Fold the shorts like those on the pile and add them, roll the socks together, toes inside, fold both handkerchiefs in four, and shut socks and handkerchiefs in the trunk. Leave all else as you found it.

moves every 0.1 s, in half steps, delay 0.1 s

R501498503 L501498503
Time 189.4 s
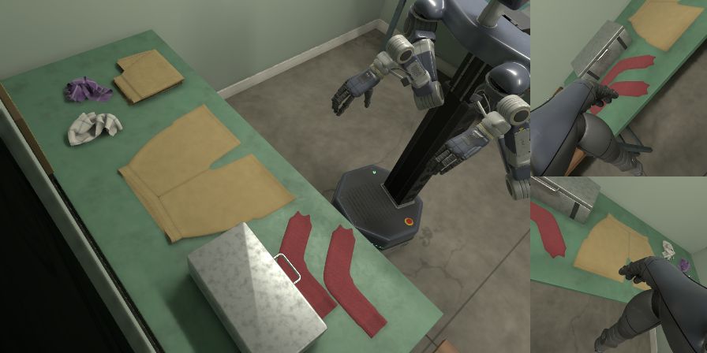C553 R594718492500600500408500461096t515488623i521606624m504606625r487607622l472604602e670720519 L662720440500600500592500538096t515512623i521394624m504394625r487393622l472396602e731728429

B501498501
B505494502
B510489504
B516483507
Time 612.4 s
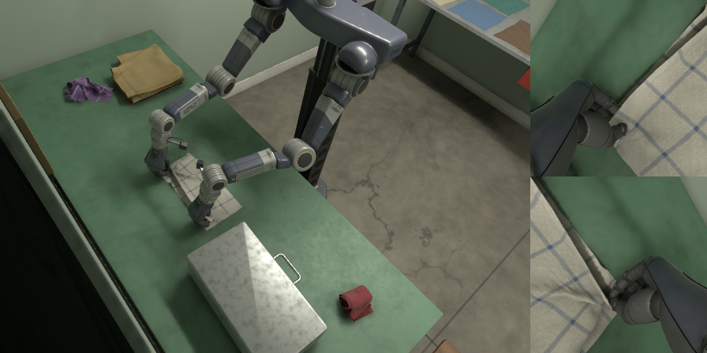C553 R430799475520593532451538421000t515543623i522556625m504556625r487556622l472558610e478741542 L472800427534593517583462540000t515459623i521445626m504445625r487447621l472443609e550743457

Rt500497500m500501500 Lt500502500i500498500m500499500
Rt500499500i500501500m500501500r500502500l501501500 Lt500501500i500498500m500499500r500497500l501498500
Rt500499500i500503500m500502500r500503500l501503500 Lt500502500i500498500m500498500r500497500l500497500
Ri500502500r500502500l500502500 Lt500501500i500499500m500499500r500498500l500498500
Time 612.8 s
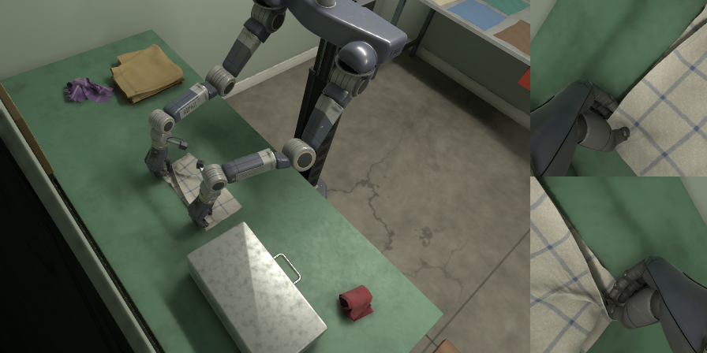C553 R430799475520593532451538421007t515535624i521557625m504558625r487558622l472560610e478741542 L472800427534593517583462540007t515464624i521442625m504442625r487442621l473440609e550743457

Rt500496500i500504500m500504500r500504500l500504500 Lt500504500i500496500m500496500r500496500l500496500
hold
Ll500497500
hold
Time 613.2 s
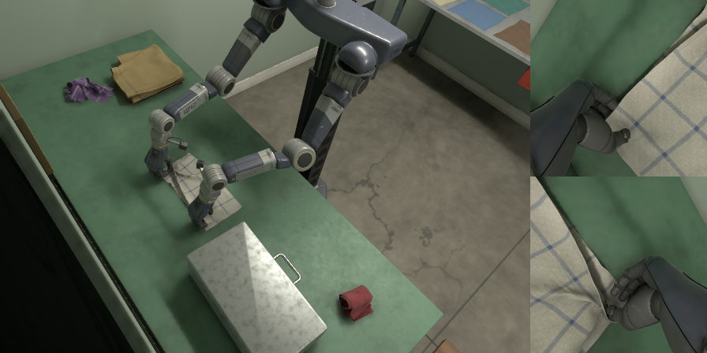C553 R430799475520593532451538421014t515532624i522561625m504562625r487562622l473564610e478741542 L472800427534593517583462540014t515468624i521438625m504438625r487438621l473436609e549743457

Rt500497500i499503500m500503500r500503500l500503500 Lt500503500i500497500m500497500r500497500l500497500
Lt500503500
hold
hold
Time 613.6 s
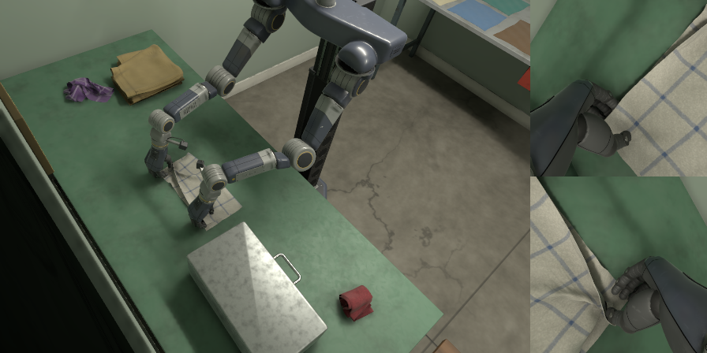C553 R430799475520593532451538421021t515529624i521565625m504565625r487566622l473567610e478741542 L472800427534593517583462540021t515471624i521435625m504435625r487434621l473433609e549743457

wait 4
L503498503
hold
hold
R501496501t500499500i500501500m500501500r500501500l500501500 L501496501t500501500i500499500m500499500r500499500l500499500
R499492499499500501500l500502500 L499490499500500503500
R494486497497500503500t500497500i500503500m500503500r500502500l500503500 L496484496497500506500t500503500i500498500m500498500r500498500l500497500
R496480499494500503500t500498500m500502500 L497482494497500506500t500502500r500498500l500498500
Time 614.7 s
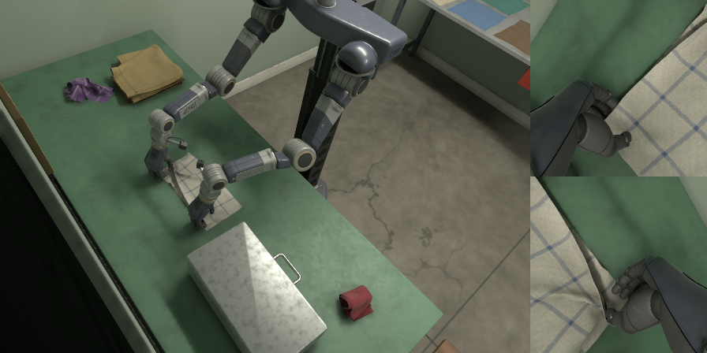C553 R430799475520593532451537421023t515528624i521566625m504566625r487567622l472568610e478741542 L472799427533593517584463540023t515472624i521434625m504434625r487434621l473432609e550743457

R496478502494500503500t500497500i500503500m500503500r500503500l500502500 L498480496497500506500t500503500i500498500m500498500r500497500l500497500
R497478503494500503500r500502500 L501476496497500506500
R499474504494500503500t500497500i500503500m500503500r500503500l500503500 L503474497496500504500t500503500i500497500m500497500r500497500l500497500
R500472506493496505500 L504472498496502507500
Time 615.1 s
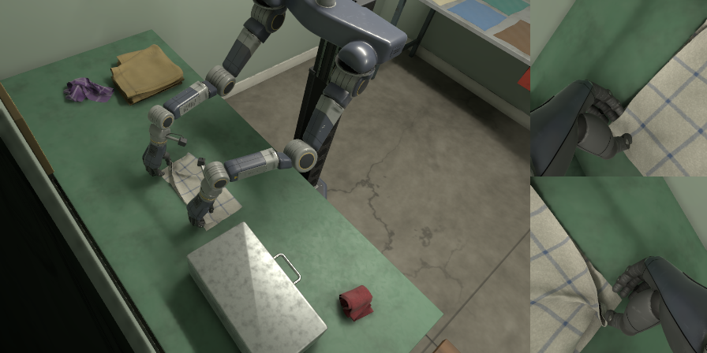C553 R428795474517594528450533420029t515525624i521569625m504569625r487569622l472571610e478742544 L471795425529595515585467541028t515475624i521432625m504432625r487431622l473429609e551743457

R502470510489490506500t500496500i500503500m500503500r500503500l500504500 L506472500495504512500t500504500i500496500m500496500r500497500l500497500
R505468515486488506500 L510468498494506513500
R507466520486488506500t500496500i500503500m500504500r500504500l500504500 L513464498494508513500t500504500i500496500m500496500r500496500l500496500e528510496
R508462524486486506500 L514462499495508514500
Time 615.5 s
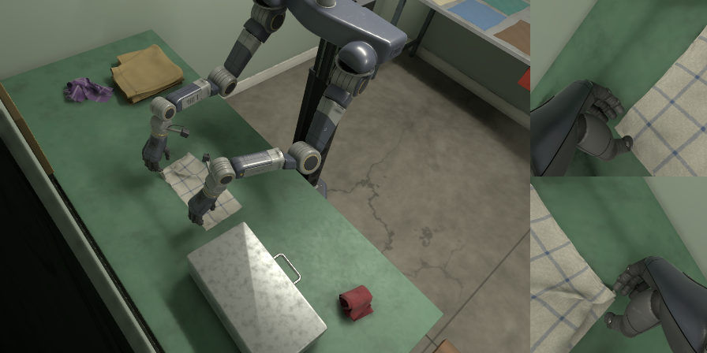C553 R428789476512597521454524415036t515522624i521572625m504572625r487572622l472575610e480747548 L472789424522597510588476540036t515479624i521428625m504428625r487427622l472426609e555746457

R508460527486486506500t500496500i500504500m500504500r500504500l500503499 L515460498495508514500t500504500i500496500m500496500r500496500l500496500
R510458531486486506500 L518460501495508514500
R510460531486486506500 L518460501494508513500
R508474521l500501500 L513474501495504509500
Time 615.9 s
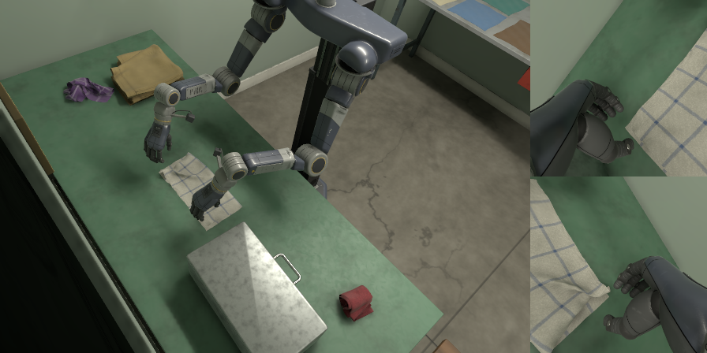C553 R430780481505599512462512408044t514518624i521576625m504577625r487577622l472578609e483752555 L475780424512599505593487535044t514483624i521424625m504423625r487423622l472421610e562749457

hold
hold
L500500500
hold
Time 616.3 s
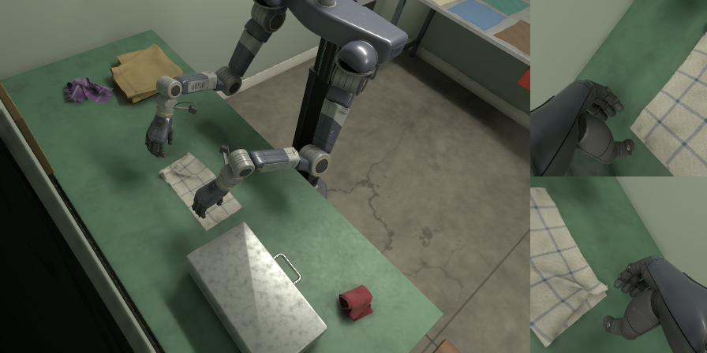C553 R430777483503600508465509407045t514517624i521577625m504577625r487577622l472579609e483753557 L476777423508600503594492534045t514483624i521423625m504423625r487423622l472421610e564750458

hold
R515512495497496500500t501502500r500497500l500497500
R525526488496492502500t501509499i500497500m500498500r500495500l500495500
R530532484496490502500t500505500i500496500m500495500r500495500l500495500
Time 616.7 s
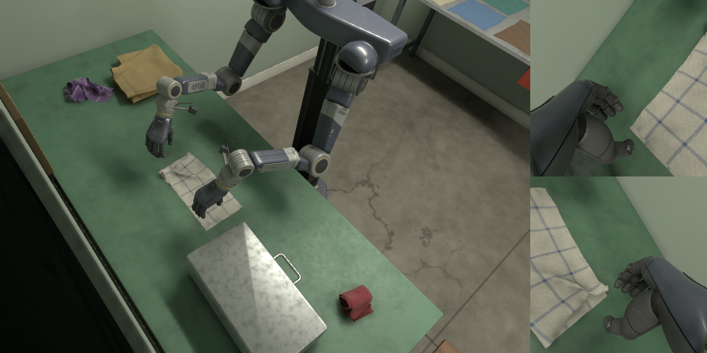C553 R431778482503600508466508406045t515517624i521577625m504577625r487577622l472579609e484754557 L476777423508600503594492534045t514483624i521423625m504423625r487423622l472421610e564750458

R529530486496492502500t500504500i500496500r500494500l500494500
R524530489494492503500t500502500i500496500m500495500
R519530491493492502500t500503500i500496500m500495500r500495500l500495500
R518530492494492500500t500503500i500496500m500495500
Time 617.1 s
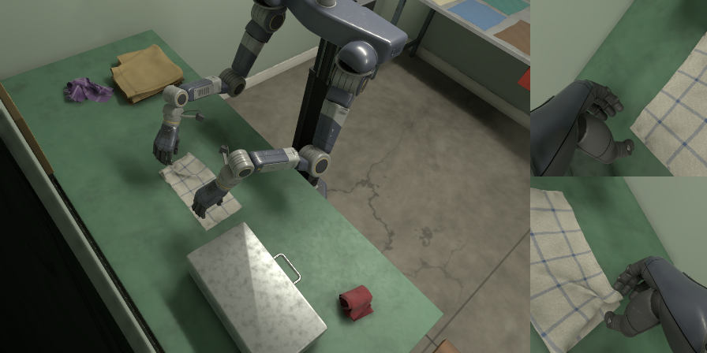C553 R437785479501600505472505404034t515523624i521572625m504572625r487569622l472571609e488756559 L476777423508600503594492534045t514483624i521423625m504423625r487423622l472421610e564750458

R514528494496492502500t500503500i500496500m500495500r500497500l500496500
R510530495496494502500t500503500i500496500m500496500r500498500
R507530495497496500500t500503500i500496500
R506528497t500505499i500498500
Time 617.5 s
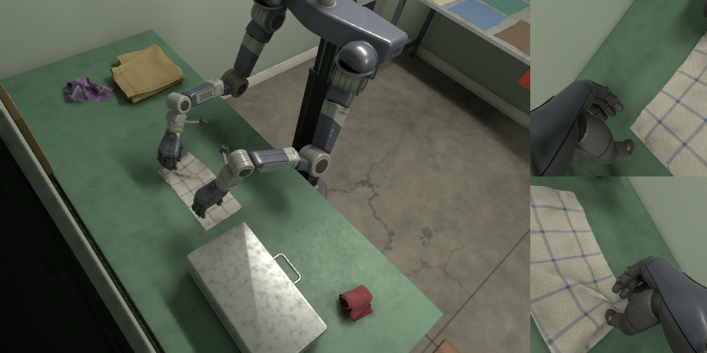C553 R440792477500600501478501403025t515527624i521567625m504566625r487566622l472567609e491758560 L476777423508600503594492534045t514483624i521423625m504423625r487423622l472421610e564750458

R504526498t501512497i500495499m500497499
R503526500t500501500i501500500m500499500
R501526501t500504499i500497499m500498499
R503516503t499494502i500502501m500501501
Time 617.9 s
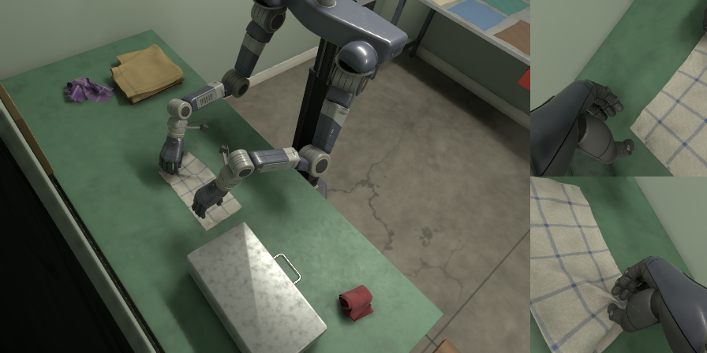C553 R440798476500600501479501402013t516535622i521563625m504563625r487565622l472567609e492758561 L476777423508600503594492534045t514483624i521423625m504423625r487423622l472421610e564750458

Ri500501501
hold
hold
hold
R501500501
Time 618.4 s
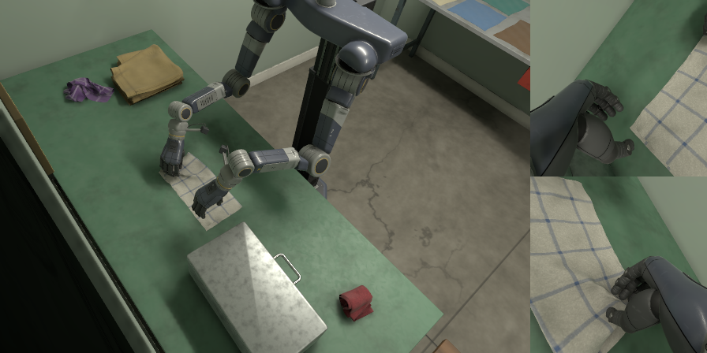C553 R441800476500600501479501402020t515529624i521564626m504564626r487565622l472567609e492759561 L476777423508600503594492534045t514483624i521423625m504423625r487423622l472421610e564750458

R501502501
R501504501
hold
hold
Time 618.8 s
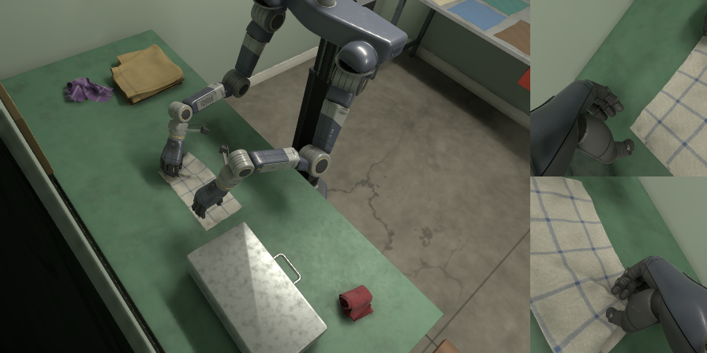C553 R441801476500600501479501402020t515529624i521564626m504564626r487565622l472567609e492759561 L476777423508600503594492534045t514483624i521423625m504423625r487423622l472421610e564750458

R500500503
hold
R501500501
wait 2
Rt500498500i500502500m500503500r500502500l501502500
R500500503
R500502506t500497500i500503500m500504500r500503500l500504500
R502502507t500497500i500503500
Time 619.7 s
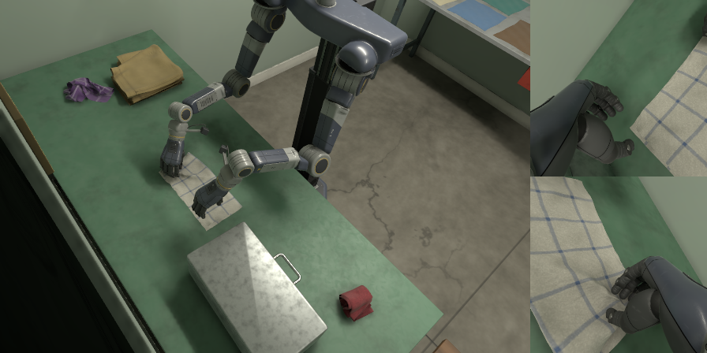C553 R441801476500600501479501402022t515528624i521565625m504566625r487566622l473568609e492759561 L476777423508600503594492534045t514483624i521423625m504423625r487423622l472421610e564750458

R503502508t500495500i500504500m500503500r500503500l500503500
Rt501494500i500505500m500504500r500503500l500503500
R502502507t501494500i500505500m500505500r500503500l500503500
R502504507t500494500i500506500m501505500r500503500l500503500
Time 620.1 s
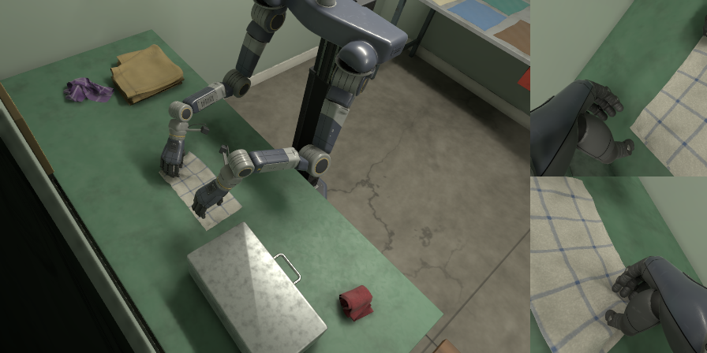C553 R441802477500600501478501402030t515524624i521569625m504569625r487570622l472572609e493759562 L476777423508600503594492534045t514483624i521423625m504423625r487423622l472421610e564750458

R502504507t500493500i500507500m501506500r500504500l500504500
R505504507t500494500i500506500m500506500
R505504507t500493500i500507500m500507500r500504500l500504500
R505504507i500506500
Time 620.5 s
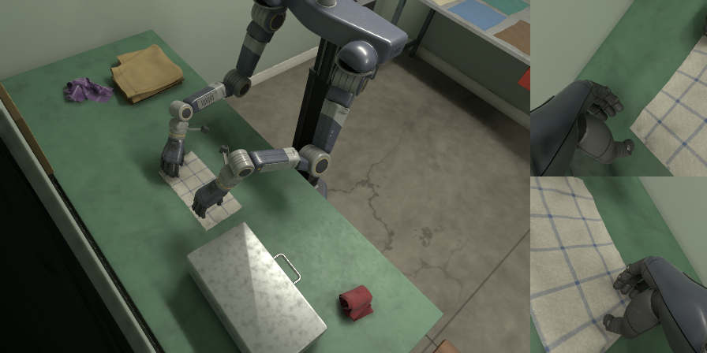C553 R441802478500600500478500402042t515518624i521575625m504575625r487574622l472576609e493760562 L476777424508600503594492534045t514483624i521423625m504423625r487423622l472421610e564750458

R505504507t500493500i500507500m500506500r500504500l500504500
R505504507
R502504507t500493500i500506500m500506501r500504500l500504500
R502504507t500494500i500505500
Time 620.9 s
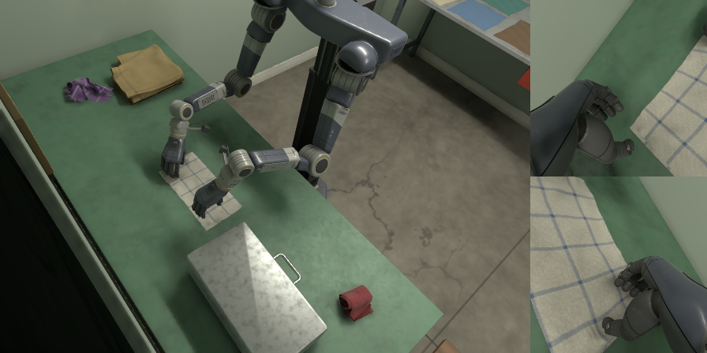C553 R441802479500600500478500402052t515514624i521580625m504581624r487578622l472580609e494760563 L476777423508600503594492534045t514483624i521423625m504423625r487423622l472421610e564750458

R503504506m500503501
R503506506t500500501r500498500l500498500
Rt500509500i500495500m500499500r500496500l500496500
Rt501515499i500491500m500497500
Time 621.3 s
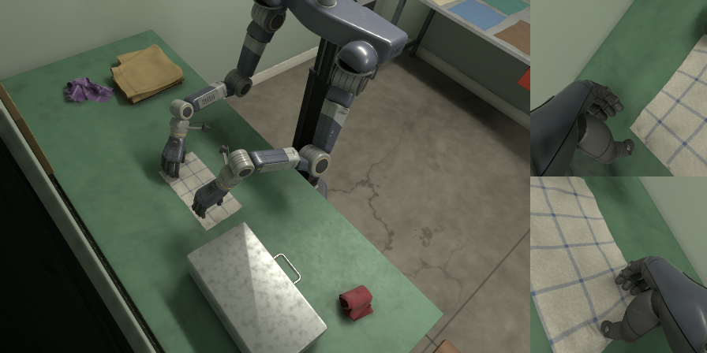C553 R441802480500600500478500402059t515510624i521585625m504583625r487580622l472582609e494760563 L476777423508600503594492534045t514483624i521423625m504423625r487423622l472421610e564750458

R503506503t501521497i500488500m500495500
Rm500495500r500498500l500498500
R501498501500500500500t500505500i500495500m500496500r500496500l500496500
R502494504t500498501m500496500r500494500l500494500
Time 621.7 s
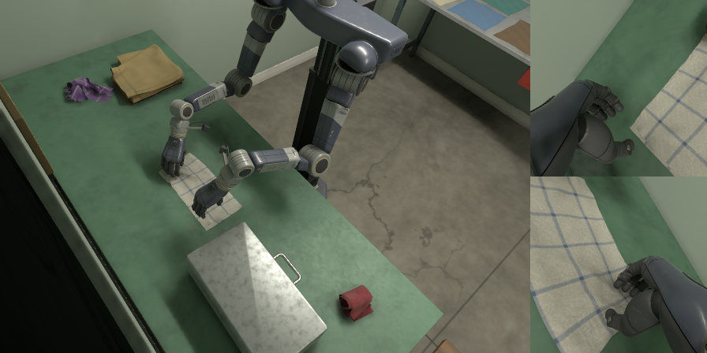C553 R441802480500600500478500402033t516529622i521575625m504578625r487577622l472579609e494760563 L476777423508600503594492534045t514483624i521423625m504423625r487423622l472421610e564750458

R503488503t499496501r500494500l500494500
R503478503t500497501
R501472501t499486501i500508500m500506500r500510500l501508500
R500468503500498500500r500511500l501509500
